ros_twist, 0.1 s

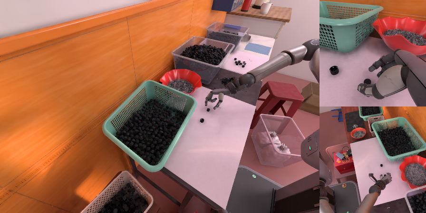R 485 -75 39, 0 71 -71, 100 0 0, 19, tips 13 18 105, 13 62 106, 5 37 62, -8 34 55. Camera 410 498 556, 40 -58 -71, -82 -57 0

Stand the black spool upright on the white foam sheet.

twist: {linear: {x: 0.005, y: 0.003, z: -0.034}, angular: {x: 0.00, y: 0.00, z: 0.00}}
gripper: {position: 0.019}
thumb: {thumb_x: 0.000, thumb_y: 0.000, thumb_z: 0.000}
index: {index_x: 0.000, index_y: 0.000, index_z: 0.000}
middle: {middle_x: 0.000, middle_y: 0.000, middle_z: 0.000}
ring: {ring_x: 0.000, ring_y: 0.000, ring_z: 0.000}
